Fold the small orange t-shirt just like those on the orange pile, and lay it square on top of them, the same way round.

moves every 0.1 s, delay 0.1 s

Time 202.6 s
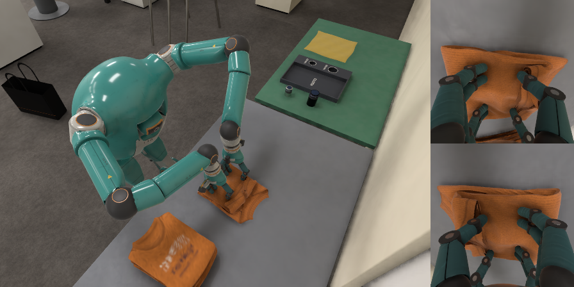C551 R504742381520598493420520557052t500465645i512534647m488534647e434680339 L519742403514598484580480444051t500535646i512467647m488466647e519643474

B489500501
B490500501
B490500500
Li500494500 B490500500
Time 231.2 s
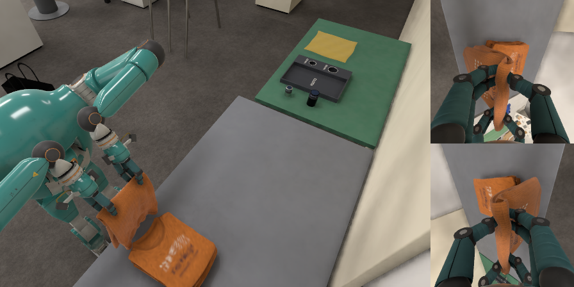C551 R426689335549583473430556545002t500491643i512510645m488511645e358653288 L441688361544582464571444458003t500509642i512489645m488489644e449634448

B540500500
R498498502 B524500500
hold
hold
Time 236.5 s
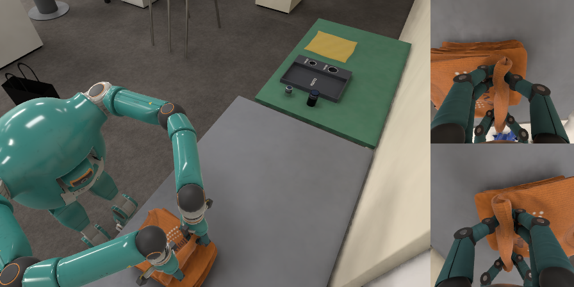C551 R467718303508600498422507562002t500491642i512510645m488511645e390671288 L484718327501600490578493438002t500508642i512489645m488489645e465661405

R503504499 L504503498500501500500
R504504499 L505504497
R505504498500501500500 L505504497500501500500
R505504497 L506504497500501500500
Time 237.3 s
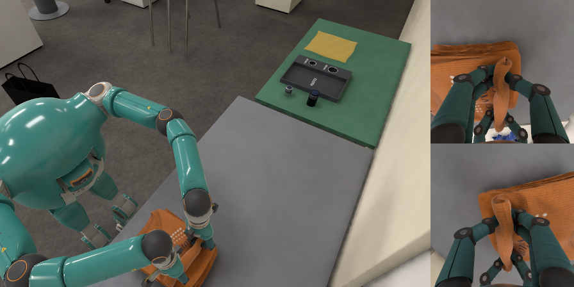C551 R470721302508600498424507564002t500491642i512510645m488511645e393672290 L488720325501600490577493437002t500508642i512489645m488489645e463664401

R505502497499501499500 L506503496499501499500
R505503497499502499500 L505503496499501499500
R505502497 L505502497
R504502497 L505502497
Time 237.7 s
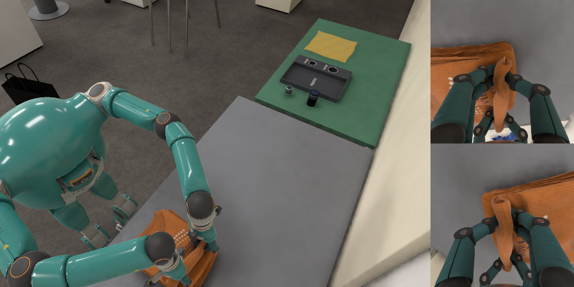C551 R472722301508600497425508565002t500491643i512510645m488511645e394672292 L491721324502599489576492435002t500508642i512489645m488489645e461666399

L503501498500501500500
hold
L501501500
hold
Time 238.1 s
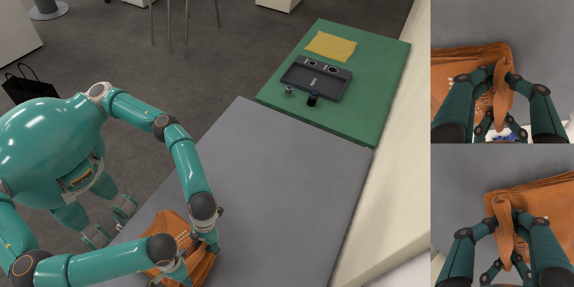C551 R473722300508600497425508566002t500491643i512510645m488511645e394672293 L492721323502599489575492434002t500508642i512489645m488489645e460666397

hold
R501499499500501499500 L501499499
R502498499t500520489i500483492 L501498499t500481490
R502497500t500514493i500488494m500488495 L501497499499500500500t500487494i500512495m500512495
R501498500t500501500i500499499m500499499 L501498499t500501500i500501499m500501499
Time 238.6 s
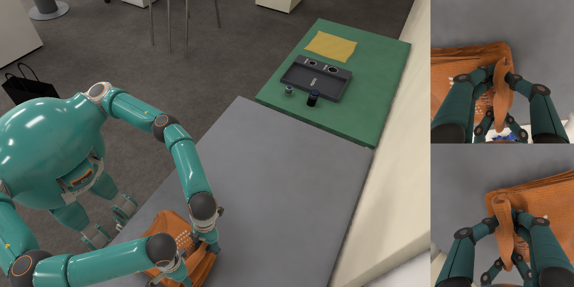C551 R473721300509600497426509566002t500491643i512510645m488511645e394672292 L492721323502599489575492434002t500508642i512489645m488489645e460666397

R501498499499500499500t500490503i500508501m500507501 L502498499499500499500t500511503i500493501m500493501
R501498499t500490502 L501498499t500512503m500492502
R501499499t500486502i500512501m500511501 L501498499t500514503i500489502m500489502
R502499499500500499500t500493501i500506501m500505501 L501499499499500499500t500507501i500494501m500494501
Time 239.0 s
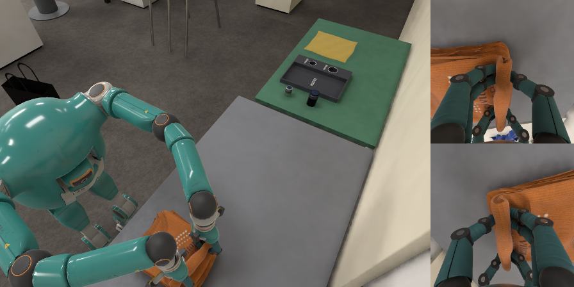C551 R474721300510599496426510566014t500484645i512515646m488515646e394671292 L493720322503599488575490434015t500516645i512484646m488484646e460665398

R502499499499500499500t500494500i500506500m500506500 L501500498t500506500i500494500m500494500
R501499499499500499500t500497500i500504500m500504500 L502500499499500499500
R501500499499500499500t500496500i500505500m500506500 L501500498499500499500t500504500i500495500m500495500
R502500498t500496500i500504500 L502499498t500503500
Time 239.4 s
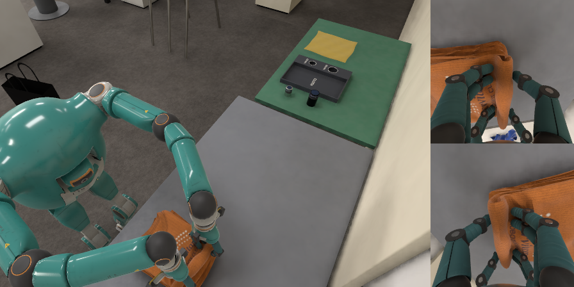C551 R474720299511599495426512566031t500475645i512523647m488523646e394671292 L493720322504599487575488435032t500525646i512477646m488476647e461665398

R502500498499500499500t500495500i500505500m500505500 Lt500504500i500495500m500495500
R502499498 L501499498499500499500t500504500i500496500
R502499498499500499500t500495500i500505500m500505500 L502499498t500505500i500495500m500495500
R502498499i500504500 L503499499499500499500i500496500
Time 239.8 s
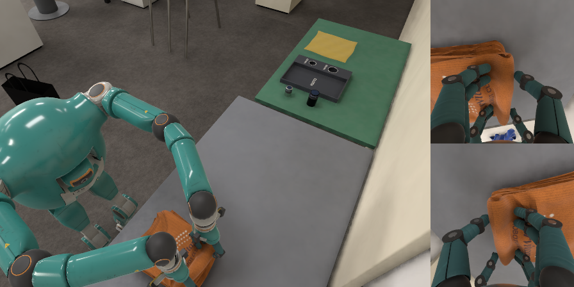C551 R475720298512599494426513566040t500471646i512528647m488528646e394671292 L494719321505599486575487435040t500529646i512473646m488472647e460665397

R502498498499500499500t500495500i500505500m500505500 L502498498499500498500t500505500i500495500m500495500
R502497498498500498500i500504500m500504500 L503497498498499498500i500496500
R503495498498500497500t500495500i500505500m500505500 L503495498498500498500t500505500i500494500m500495500
R503494498498500498500i500504500m500504500 L503494498498500498500
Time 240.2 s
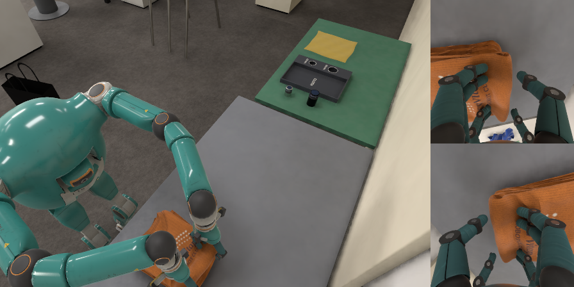C551 R476719297515599492426517566051t500465646i512533647m488533646e394670292 L495718320508598484575483436051t500535646i512467646m488467647e461665398

R503493497498500498500t500495500i500506500m500505500 L503493498498500498500t500505500i500495500m500495500
R502493497498500498500i500504500 L503493498498500498500i500496500
R501492498498500497500t500495500i500505500m500505500 L502492498498500497500t500505500i500495500m500495500
R501492499i500504500m500504500 L501492499498500498500m500496500
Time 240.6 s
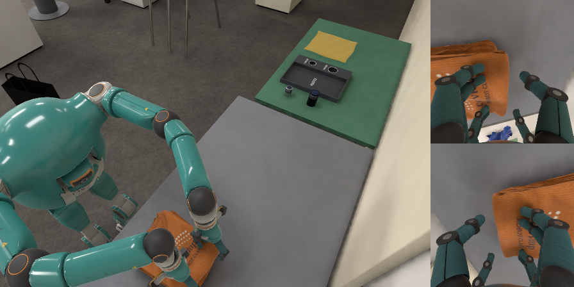C551 R477716296518598489427521565061t500460646i512538647m488538646e394669292 L496715319511598481574479436061t500540646i512462646m488462647e461663399

R500492499499500498500t500495500i500505500m500506500 L500491501498500499500t500505500i500495500m500495500
R499491500m500504500 L500491501499500499500m500496500
R498490500500500498500t500495500i500505500m500505500 L499490502499500499500t500505500i500495500m500495500
R498489500 L499490502m500496500
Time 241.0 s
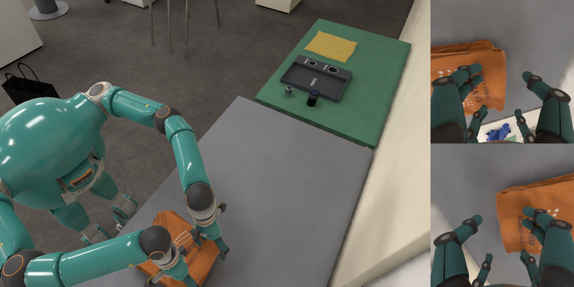C551 R477712296521597488428524565071t500456646i512543647m488543646e393667291 L497711319513597479573476436071t500545646i512457646m488457647e462661401

R497489500500500498500t500495500i500506500m500505500 L498488503499500500500t500505500i500495500m500495500
R497488501i500504500 L497488504499500500500m500496500
R496487501500500499500t500495500i500505500m500506500 L497487506499500499500t500505500i500494500m500495500
R495487501500500499500m500504500 L497488505499500499500i500496500m500496500
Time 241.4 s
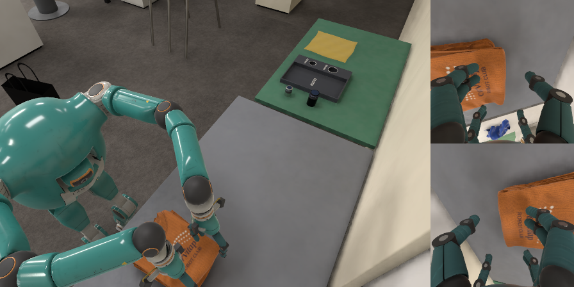C551 R476707296523596488428526565080t500451646i512548647m488548646e391665290 L496706321514596477573475437081t500550646i512452646m488452647e463658404

R497492500i500503500 L498492503499500500500
L499497501
hold
R500500501
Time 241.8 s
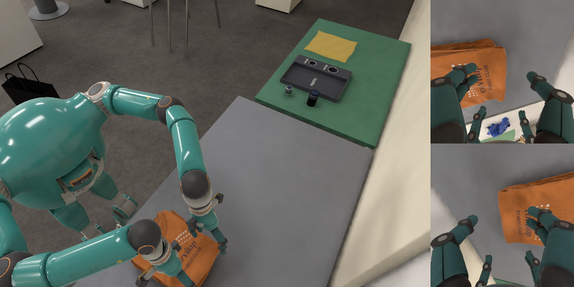C551 R475704296524596488429526565086t500448646i512551647m488551646e390664289 L495704322514596476573474437086t500552646i512449646m488449647e464656407

hold
R499499500t500497500i500503500m500503500 L499499500t500503500i500497500m500497500
R495497500500500499500t500488500i500511500m500512500 L497497504499499499500t500512500i500488500m500489500
R490493501500499498500t500480500i500518500m500520500 L494493509t500519500i500482500m500485500e504488514
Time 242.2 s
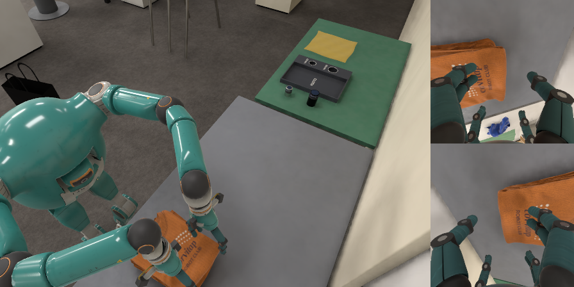C551 R475704296524596488429526565087t500447646i512552647m488551646e390664289 L495703322514596476573474437088t500553646i512449646m488448647e464656407

R486490502500499498500t500483501i500515501m500519500 L492490513499499499500t500520500i500485501m500485501e505488520
R484489503499499498500i500511500e485492489 L490488514498499499500t500512499i500490500m500489500e506489521
R482489503499498498500t500494499i500506500 L489489515498498499500i500493500m500492500
R480487503499498498500t500497499i500504499m500501500 L489487517498498499500m500495499
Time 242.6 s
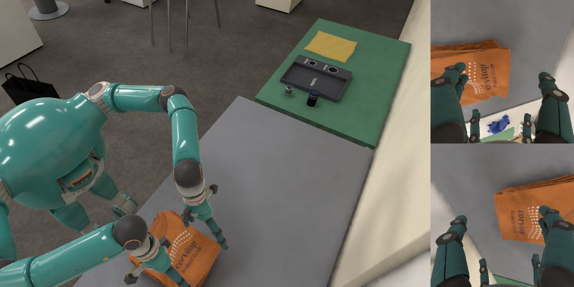C551 R469700297528595487428530563126t500427647i512571647m488573647e384662284 L491699327517595474574470439126t500574646i512429647m488430647e466651414

R478488503500498498500 L487487519498498498500
R477488503499498498500 L486486520498499498500
R475488503499498498500 L485488521498498498500
R474488504499498497500 L485488522498498498500
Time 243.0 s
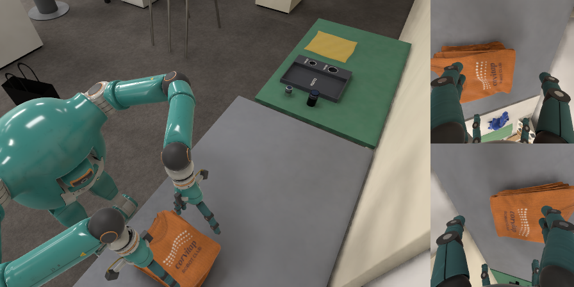C551 R461695298531594487428533561126t500424645i512574646m488574647e376660279 L486694335520594472574467442126t500575645i512425647m488426647e468646425

R473489504499498497500 L484490523498498498500
R473491504499498497500 L483491524498498498500
R472492504499498498500 L483492524498498499500
R472493505500498498500e474495491 L483493525498498499500
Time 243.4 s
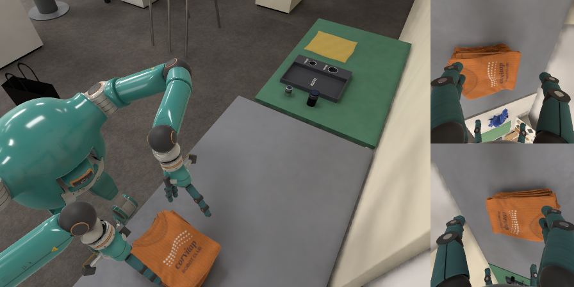C551 R448690300537592486428538558126t500424645i512574646m488574647e366658274 L478689346525592468575461446126t500575645i512426647m488426646e468643437

R472493505500497498500e473494492 L483494525498498499500
R472494505499497498500e473494493 L483494524498498499500
R473495505499498497500 L484495523498498499500
R474495505500498497500 L485495522499498498500
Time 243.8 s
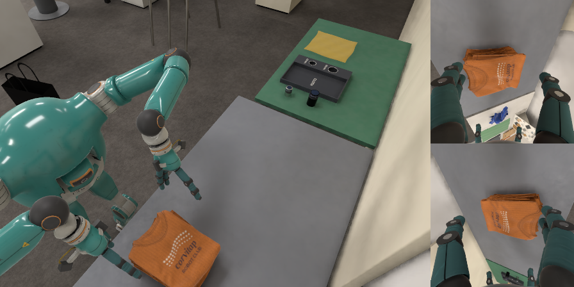C551 R436687302541590486427542554126t500424645i512574646m488574647e355656271 L471687356527590466576458450126t500575645i512426647m488426646e467640448

R475497504500498498500 L485496521499498499500
R477497503499498499500 L485497520499498499500
R479498504499498499500 L487498519499498499500e494495518
R481498504500498498500 L489499518499498499500
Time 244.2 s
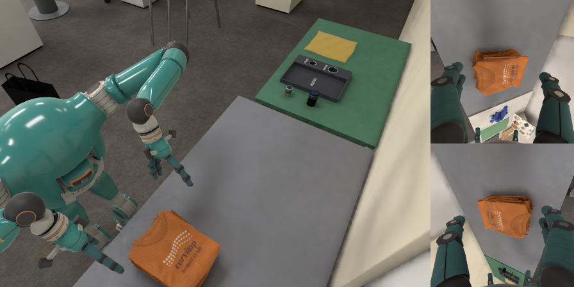C551 R426685304545588486427545552126t500424645i512574646m488574647e344655269 L465685365531588465576455453126t500575645i512426647m488426646e466639457

R482499503 L490499515499499499500
R485500502500499499500 L491499512499499500500
R492500501 L495500507
L498501503500500500500
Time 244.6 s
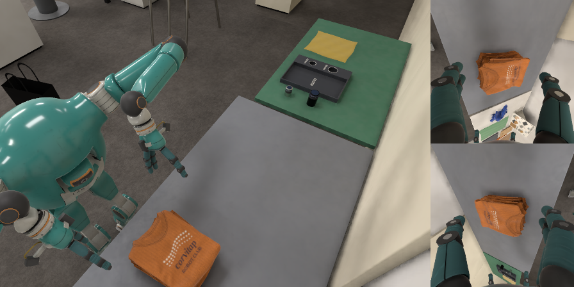C551 R419685305547587487428547550126t500424645i512574646m488574647e336655268 L461685371532587463577453456126t500575645i512426647m488426646e464638463

R500500500
hold
hold
hold
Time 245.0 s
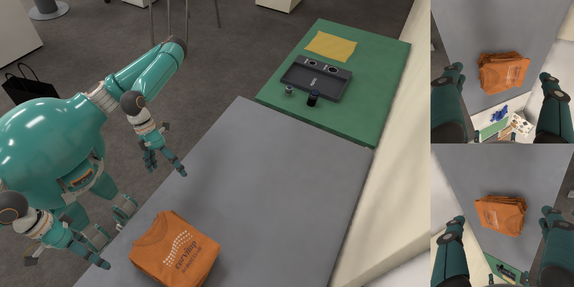C551 R419685306547587487427547550126t500424645i512574646m488574647e335655268 L460685371532587463576453456126t500575645i512426647m488426646e464638464

hold
hold
hold
hold
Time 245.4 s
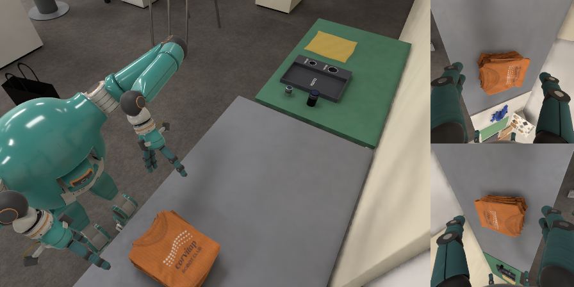C551 R419685306547587487427547550126t500424645i512574646m488574647e335655268 L460685371532587463576453456126t500575645i512426647m488426646e464638464

hold
hold
hold
hold
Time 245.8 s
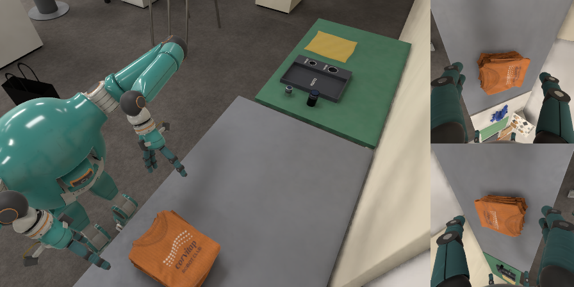C551 R419685306547587487427547550126t500424645i512574646m488574647e335655268 L460685371532587463576453456126t500575645i512426647m488426646e464638464

done
